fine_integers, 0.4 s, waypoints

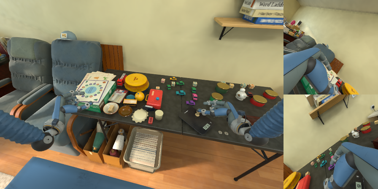R 754 -277 155, 46 77 -43, 85 -52 -3, 46, tips 27 21 198, 27 116 200, 11 70 120, -18 64 106. L 587 508 232, 87 -43 -26, -49 -82 -29, 46, tips 27 -20 198, 27 -114 200, 11 -70 119, -19 -64 107. Camera 102 21 764, 74 16 -66, 21 -98 0
75414,-27747,15494,-20017,-10932,-12312,4615,2665,2096,19803,2722,11637,19989,1057,6965,11973,-1822,6440,10635,58737,50819,23210,22481,-9057,18507,4644,2658,-1977,19808,2723,-11428,19974,1065,-6993,11936,-1854,-6428,10676

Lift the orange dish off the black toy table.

76109,-30265,10226,-23878,-10698,-10116,3740,2665,2936,19804,2715,11059,19944,1054,6975,11878,-1820,6436,10535,60212,45821,19735,25462,-9186,16682,1984,2657,-3923,19811,2901,-9509,19987,1047,-6974,12036,-1794,-6395,10699
